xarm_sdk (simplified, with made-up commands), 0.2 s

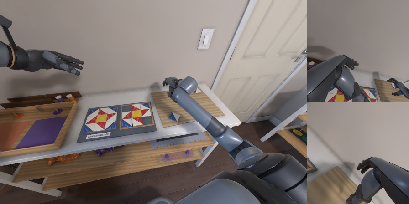R 634 -356 89, 38 -8 -92, 93 -2 38, 83, tips 17 -4 124, 28 96 124, 6 96 124, -13 40 66. L 608 78 338, -7 -81 -58, -99 -3 17, 96, tips 17 13 122, 29 -106 124, 6 -107 125, -18 -107 121. Camera 127 -33 530, 68 -29 -68, -39 -92 0
right.set_servo_cartesian([634.1, -356.0, 89.5, 157.7, 3.9, 87.4])
right.set_gripper_position(738)
right.move_thumb(16.9, -3.6, 123.8)
right.move_index(28.1, 96.2, 124.4)
right.move_middle(5.6, 96.3, 124.4)
right.move_ring(-13.1, 40.3, 66.3)
left.set_servo_cartesian([607.7, 77.6, 337.8, 163.8, -52.7, -75.1])
left.set_gripper_position(850)
left.move_thumb(16.8, 12.6, 122.0)
left.move_index(29.1, -105.9, 123.5)
left.move_middle(5.6, -106.9, 124.6)
left.move_ring(-18.0, -107.0, 121.0)

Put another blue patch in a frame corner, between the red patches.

right.set_servo_cartesian([637.2, -407.8, 90.2, 158.8, 6.7, 89.5])
right.set_gripper_position(737)
right.move_thumb(17.0, -3.6, 123.9)
right.move_index(27.8, 97.2, 124.3)
right.move_middle(5.6, 97.1, 124.3)
right.move_ring(-13.3, 40.3, 66.4)
left.set_servo_cartesian([607.6, 77.7, 337.7, 163.8, -52.6, -75.1])
